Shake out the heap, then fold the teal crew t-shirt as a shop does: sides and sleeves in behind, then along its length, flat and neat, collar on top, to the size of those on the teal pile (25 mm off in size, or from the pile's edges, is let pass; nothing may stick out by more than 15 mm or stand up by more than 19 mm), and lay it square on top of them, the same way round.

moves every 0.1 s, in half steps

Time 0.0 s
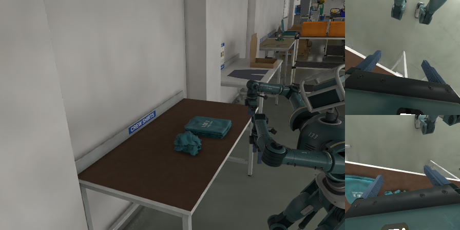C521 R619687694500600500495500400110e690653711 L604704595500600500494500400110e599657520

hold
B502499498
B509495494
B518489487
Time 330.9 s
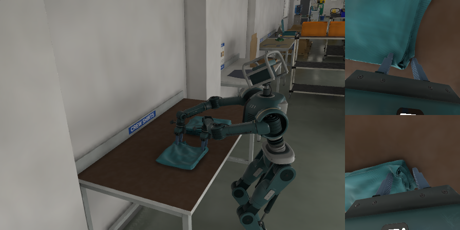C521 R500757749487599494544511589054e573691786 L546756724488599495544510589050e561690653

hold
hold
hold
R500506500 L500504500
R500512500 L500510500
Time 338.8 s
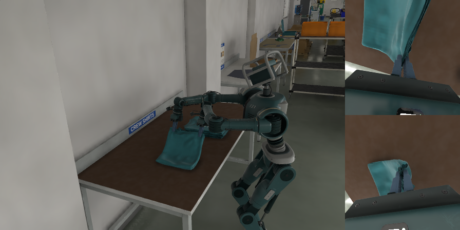C521 R492722731478597491543518588007e566678778 L537722707478597491543518588008e555671637

R493464487 L493464487
R495462490497498501500 L495462490497500501500
R495460490497498503500 L497460491497500501500
R495460490 L497460491497500503500e502460492
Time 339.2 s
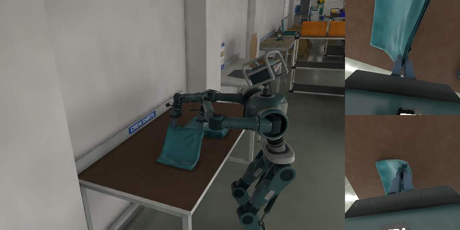C521 R491715729477597489542520588007e565674776 L536715705477597490542520588008e555667635

R495460488499500502500 L495460490497500503500e503458497
R495460490497500503500 L495460490e503466497
R495462490 L497460491497500501500e505462497
R495460490 L496460492e508454496
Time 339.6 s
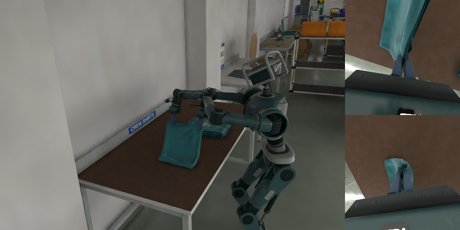C521 R489707727476596488542522588007e564671774 L535706702476596488542522588008e556658634

R495460488497500501500 L495460490497500501500
R495462490497500503500 L495462490497500501500
R497478495 L497476495
hold
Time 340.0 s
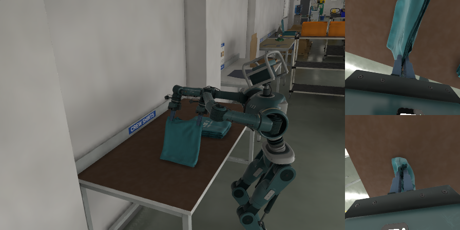C521 R489700725474596486542524588007e563667772 L535699701475596487542523588008e557652633

hold
L500500500499500502500
hold
hold
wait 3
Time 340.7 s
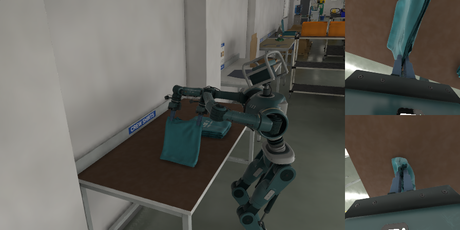C521 R488700725474596486542524588007e563667772 L535699701474596486542524588008e557652633

hold
hold
hold
hold
hold
hold
R500498500
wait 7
R500486500 L501484498e506476502
R503472499 L503470499e511460499
R503462499501500503500 L503462499e511464499
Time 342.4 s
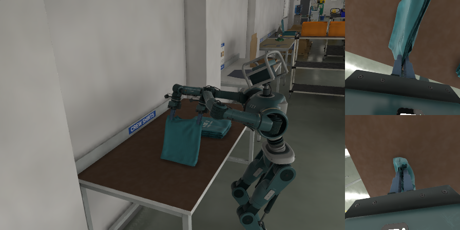C521 R488698725474596486542524588007e563666772 L534697701474596486542524588008e558648633

R503464499 L503464499499500502500
R501464498 L503464499
R503466499499500502500 L504466499e511472499
R503464499 L503464499501500503500e515462498
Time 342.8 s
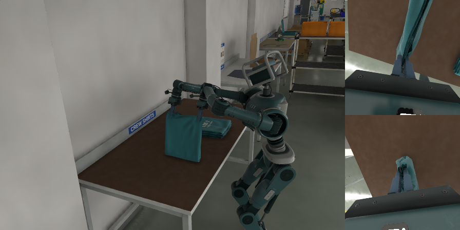C521 R489689724473595487541524588007e563662771 L535689700473595486542524588008e560643633

R503464499 L503464499e513466498
R501464498 L503464499e511476499
R504466499501502503500 L503466499e508482500
R518474503499506502500 L510472495500506500500e512474495
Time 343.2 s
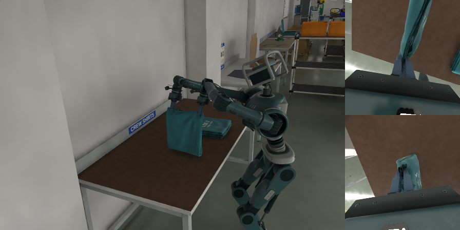C521 R490682724472595487542524588007e563658769 L536681700472595487542524588008e562637633

R529478507498510499500 L518478489498510499500e516468484
R537484508499512497500 L523482486498514499500e512474481
R537484508499514497500 L524484489498514499500
R537484508498514499500 L523484488499514497500
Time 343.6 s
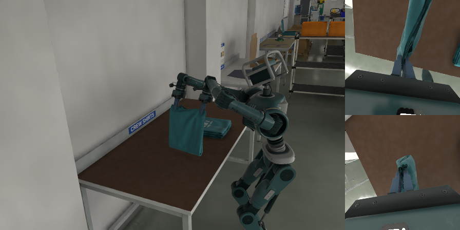C521 R497678725472595488549525584007e565657774 L540677698472595489549525583008e565632629

R537484509498514499500 L523484486497514497500
R537484509499514497500 L523484486496512499500
R537484509499514497500 L523482488498512499500
R537482508499514497500e516486522 L523482488499514497500
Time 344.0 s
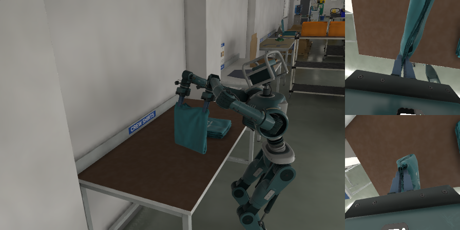C521 R504674727472595490558525578007e568656779 L545674695472595490557525578008e566630626

R537484508499512497500e518478522 L523484486499514497500e512484483
R539490508499514497500e521480526 L523490486499514497500e516478482
R544494507496516499500e521486527 L524492489496516499500e514480483
R546496506496516499500e523486528 L524496489496516499500e509488484
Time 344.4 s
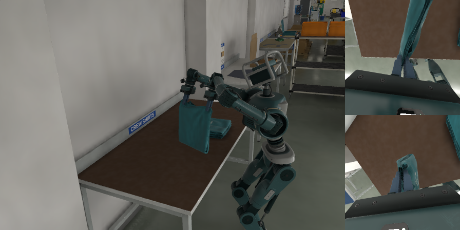C521 R512672728472596492565525572007e572652785 L549671693472596492565525572008e568627622

R546496506499516497500e525482527 L524496489496516499500
R546496506499516497500e521486521 L523496488499516497500
R546496506499516497500e519492521 L523494488499516497500
R546496508497516497500e519496521 L523496488496516499500
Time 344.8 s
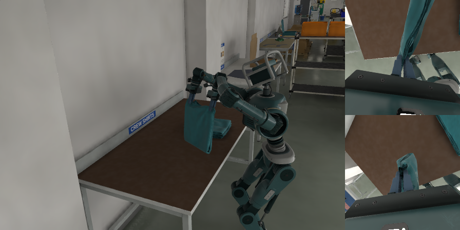C521 R523671730472596494574526562007e577650790 L555670690472596494574525562008e569626618

R546496506496514499500e524488522 L524496489496516499500
R546496506498514499500e527482521 L524496489499516497500
R546496506499516497500e524484518 L524496489499516497500
R546496506499516497500 L523496488496516499500
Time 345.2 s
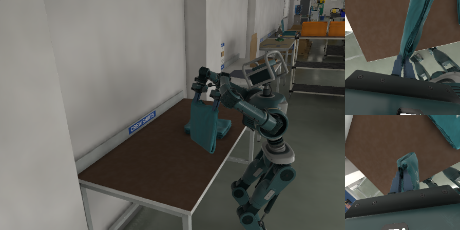C521 R533670731472596495581526553007e582647794 L560669687473596495581526552008e570626615

R546498508497516497500 L523496488496514499500
R544498506499512497500 L520496490498514499500
R541498502498508499500 L517498493499514497500
R538498499498506499500 L516500495497514497500
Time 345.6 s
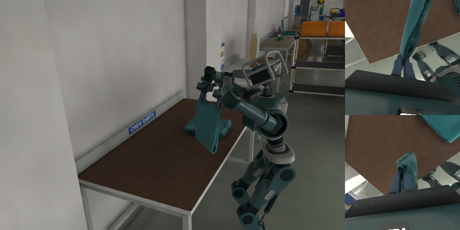C521 R541670732473596496585526545007e585646797 L564669685473596496586526544008e570626613

R537500501499508497500 L516500495496514499500
R539500502501508498500e518484508 L516498495496514499500
R539500502501506498500e526478510 L515498492497512497500
R539500502499506497500e524484512 L517500493497514497500
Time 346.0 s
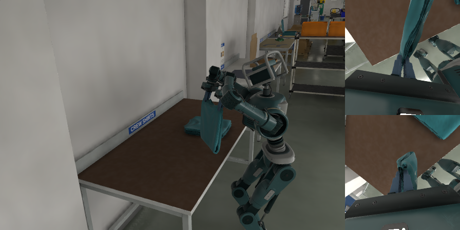C521 R551669732473596497588526540007e589644800 L568669684474597497591525534008e570626612

R540500500499506497500 L516500495496514499500
R540498500498506499500 L516500495496514499500
R539500502500508500500 L514500494498514499500
R539500502501508498500 L514498494498514499500e507496492
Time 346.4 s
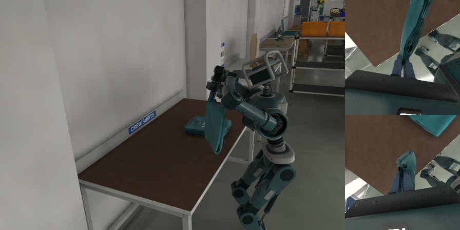C521 R559669732474596497590525536007e593643802 L571669683474597497594525523008e570626611

R539500502499506497500e521486507 L516498495497512497500e511488491
R539500502499506497500e529480509 L517498493497512497500e513486492
R539500502499506497500 L516498495496514499500e511488491
R540500500499506497500 L514500494498514499500
